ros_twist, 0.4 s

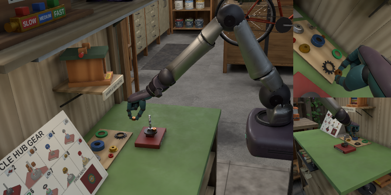R 636 51 107, 22 5 -97, 95 21 22, 4, tips 16 33 124, 16 59 126, 7 45 63, -10 42 56, -21 42 51. Base. Camera 157 1264 770, 30 -87 -40, -95 -29 -7

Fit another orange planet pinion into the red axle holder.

twist: {linear: {x: -0.071, y: -0.070, z: 0.014}, angular: {x: -0.13, y: 0.34, z: 0.45}}
gripper: {position: 0.000}
thumb: {thumb_x: 0.000, thumb_y: 0.000, thumb_z: 0.000}
index: {index_x: 0.000, index_y: 0.000, index_z: 0.000}
middle: {middle_x: 0.000, middle_y: 0.000, middle_z: 0.000}
ring: {ring_x: 0.000, ring_y: 0.000, ring_z: 0.000}
little: {little_x: 0.000, little_y: 0.000, little_z: 0.000}
cmd_vel: {linear: {x: 0.000, y: 0.000}, angular: {z: 0.000}}
